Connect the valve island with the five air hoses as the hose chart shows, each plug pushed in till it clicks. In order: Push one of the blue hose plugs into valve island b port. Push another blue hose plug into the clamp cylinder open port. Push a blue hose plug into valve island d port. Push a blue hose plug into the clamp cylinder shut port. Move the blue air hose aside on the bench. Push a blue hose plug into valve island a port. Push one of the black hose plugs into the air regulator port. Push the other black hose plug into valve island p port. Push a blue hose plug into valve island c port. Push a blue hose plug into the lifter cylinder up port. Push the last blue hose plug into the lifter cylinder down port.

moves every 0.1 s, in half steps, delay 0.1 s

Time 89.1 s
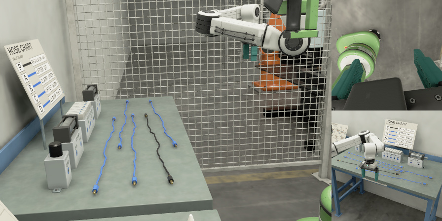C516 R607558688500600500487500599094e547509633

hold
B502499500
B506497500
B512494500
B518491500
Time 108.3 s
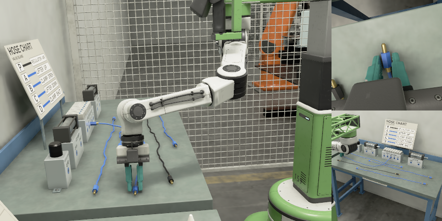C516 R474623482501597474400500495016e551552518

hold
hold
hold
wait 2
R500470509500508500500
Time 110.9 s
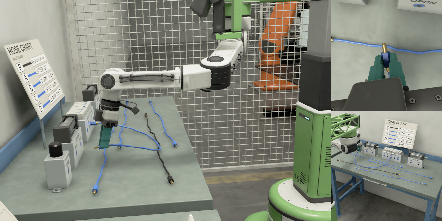C516 R441605528476597492471501596014e537545521

R449528543502536501500
R449538527500528500500e452516526
R457542515500518500500e457514524
R474528506499508502500
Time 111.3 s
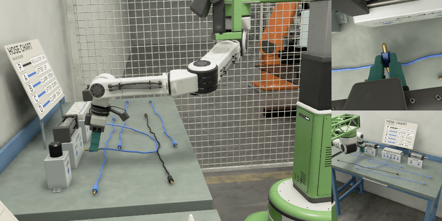C516 R431613534475597498492500600014e527549526

hold
hold
hold
hold
R495498504501502498500
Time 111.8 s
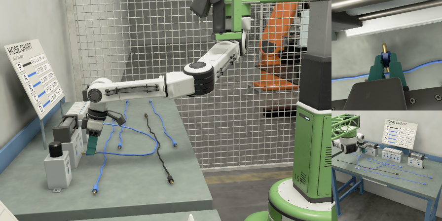C516 R430614534474597498492500600014e527550527

R488498509
R484498509
R484498505
R484498500
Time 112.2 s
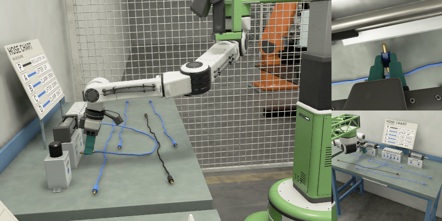C516 R427614536475597498493500600014e523549528

R482498499
R482500499
R482500499
R482500499
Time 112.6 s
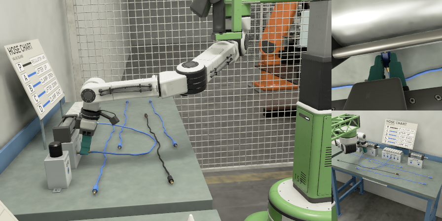C516 R424614536476597499493500600014e520549530

R478500499
R478500499
R475500500
R479500500
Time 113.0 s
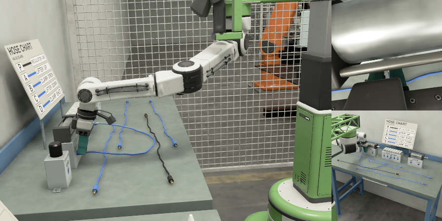C516 R421614535477597499493500600014e517549533

hold
R491500500
R497500501
R500500500
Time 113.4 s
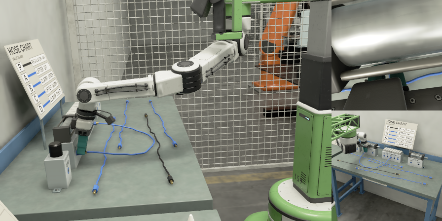C516 R421614535476597498493500600014e517549532

R502500501
R502500501
hold
hold
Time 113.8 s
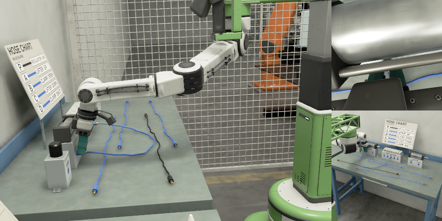C516 R421614535475597498493500600014e518550532

R502500501500502500518
hold
hold
hold
hold
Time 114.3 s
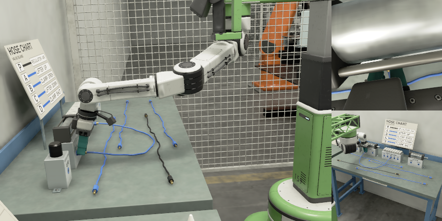C516 R421614536475597498494500600024e518550532

hold
hold
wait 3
R521468503
R542440507500504500500e539468467
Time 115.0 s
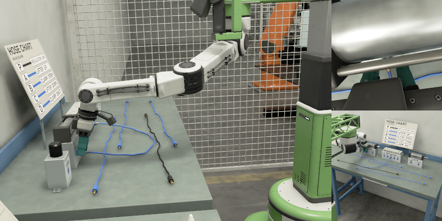C516 R422614536475597498494500600032e520549530

R548430529500514500500e542464466
R543442560501526498500e528476479
R526464590501532498500e508486493
R510486606502534501500e487496507
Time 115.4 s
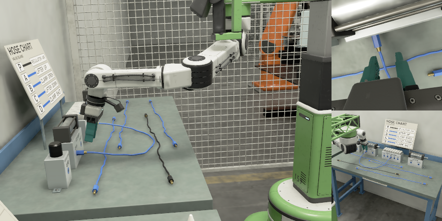C516 R431601544475597501507500600032e526543526

R503500616500536500500
R501502615501538498500
R501504610501538498500
R501504607502538501500e463502525
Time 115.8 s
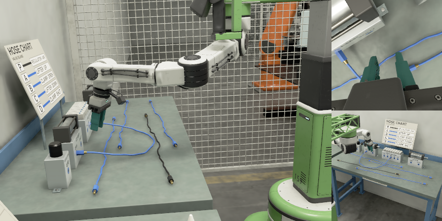C516 R431600568476597508533500595032e519545530

R501502606502538501500
R502502604500538500500
R502502601500538500500
R500502600500538500500e455504541
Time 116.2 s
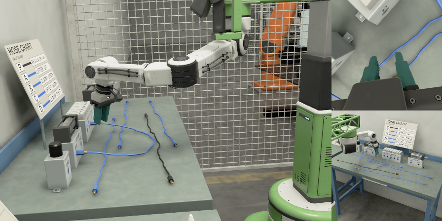C516 R431601590479597514558500582032e510546537

R502502601502538501500e453500545
R502502601502538501500e453500548
R502502601500538500500
R501502603500538500500
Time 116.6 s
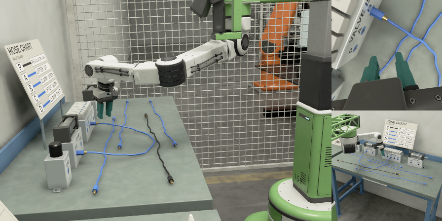C516 R430602611484597520578500562032e500546547

R501502606502538501500
R503502607502538501500e455500566
R502502608500538500500e456498572
R501504610500536500500e456498581
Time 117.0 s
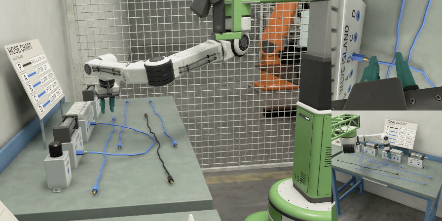C516 R430602634490597524592500538032e490546561

R502516608500534500500e460504585
R503528602502532501500
R504538584502526501500
R504540564499520502500
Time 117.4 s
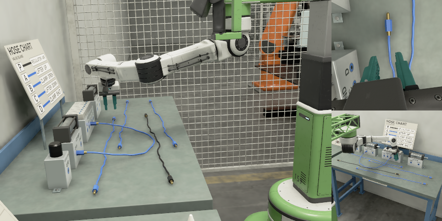C516 R430607656497597526599499514032e483549578

R504526534499512502500
R500510512
R498500499
hold
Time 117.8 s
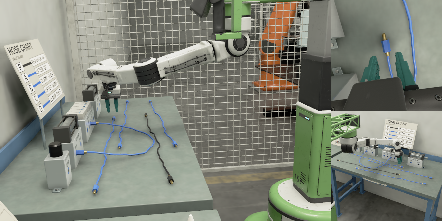C516 R430612662498597526600500507032e482551582

hold
R502516505
R500534512
R500544516501500498500
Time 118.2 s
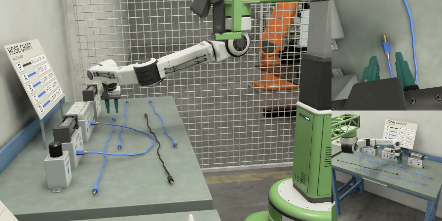C516 R431615664498597526600500507032e482553584

R499544515
R500538512e501514514
R501526507
R500512504
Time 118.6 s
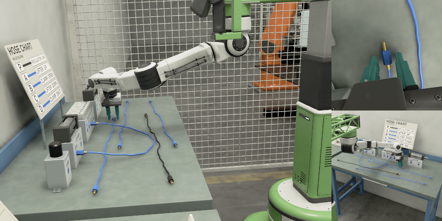C516 R430623666499596526600499507032e482556587

hold
hold
R503498499500500500468
hold
R500500500
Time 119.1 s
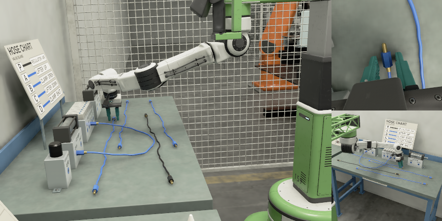C516 R430623666499596526600499507032e483557587

hold
hold
hold
hold
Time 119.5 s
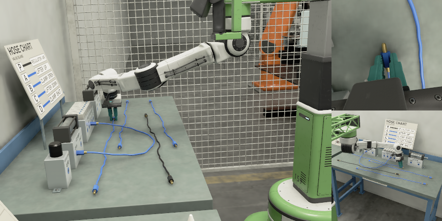C516 R430624666499596526600499507014e483557587

hold
R501478494500492500500
R500458488500482500500
R498452487502472501500
